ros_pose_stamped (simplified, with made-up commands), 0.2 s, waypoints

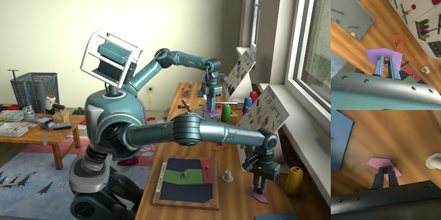R 538 -378 21, 0 0 -100, -64 77 0, 13. L 480 47 182, 0 0 -100, 27 -96 0, 13. Base. Camera 87 -1154 676, 13 92 -37, 99 -15 -2
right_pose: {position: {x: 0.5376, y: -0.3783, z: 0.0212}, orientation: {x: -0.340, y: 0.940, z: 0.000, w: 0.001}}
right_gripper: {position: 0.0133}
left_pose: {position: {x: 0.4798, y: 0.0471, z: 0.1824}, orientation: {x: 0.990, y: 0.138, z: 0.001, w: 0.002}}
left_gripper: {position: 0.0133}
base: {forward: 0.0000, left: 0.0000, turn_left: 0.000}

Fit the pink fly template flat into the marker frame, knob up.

right_pose: {position: {x: 0.5312, y: -0.3786, z: 0.0477}, orientation: {x: -0.347, y: 0.938, z: -0.002, w: 0.001}}
right_gripper: {position: 0.0004}
left_pose: {position: {x: 0.4800, y: 0.0473, z: 0.1824}, orientation: {x: 0.990, y: 0.138, z: 0.001, w: 0.002}}
left_gripper: {position: 0.0000}
base: {forward: -0.0001, left: -0.0002, turn_left: 0.000}
